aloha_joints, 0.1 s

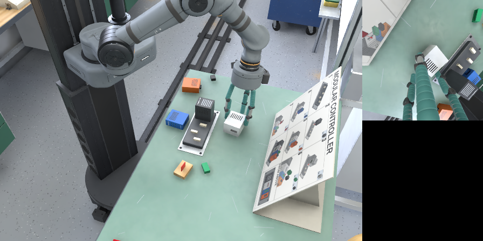R joints 13 -62 51 88 -28 57 26, 511 225 32, 6 -19 -98, 28 -94 20, 67. Torso joints 790. Camera 981 -504 934, -49 47 -74, 71 71 -3
[0.233, -1.081, 0.883, 1.533, -0.496, 0.989, 0.461, 0.53, 0.790]

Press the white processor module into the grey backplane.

[0.229, -1.078, 0.862, 1.537, -0.500, 1.010, 0.451, 0.22, 0.790]
